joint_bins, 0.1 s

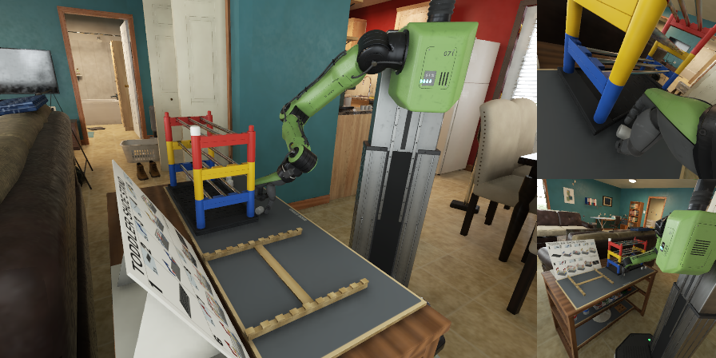R joints -33 46 114 -96 132, 229 -480 32, 11 -14 -98, -32 -94 10, 20, tips 15 22 125, 15 72 126, 6 44 74, -10 40 66. Torso joints 738. Base. Camera 1052 -288 441, -92 -19 -34, -21 98 3

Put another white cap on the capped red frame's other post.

128 128 127 129 128 55 128 128 128 128 128 128 128 128 128 128 128 128 128 128 128 128
